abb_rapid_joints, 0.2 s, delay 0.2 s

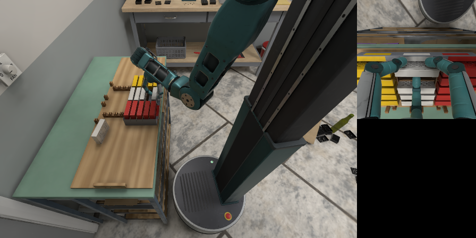R joints 49 11 92 -38 -92 -105, 281 -331 929, 4 0 -100, 63 78 2, 42, tips 0 -31 153, 25 14 152, -25 15 153. Torso joints 832. Base. Camera 259 310 1505, -9 -61 -78, -99 15 -1
MoveAbsJ [49.2,11.0,91.8,-37.8,-92.2,-104.8], vmax, fine, tool0;
g_MoveTo 42.1;
Set_thumb [0.0,-30.5,152.5];
Set_index [24.6,14.2,152.2];
Set_middle [-25.2,14.5,152.5];
Set_torso [831.6];
Set_base [0.0,0.0,0.0];

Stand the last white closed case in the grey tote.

MoveAbsJ [47.4,11.2,96.1,-37.8,-95.3,-107.9], vmax, fine, tool0;
g_MoveTo 59.8;
Set_thumb [0.0,-37.8,152.6];
Set_index [32.8,19.0,152.8];
Set_middle [-33.1,19.0,152.6];
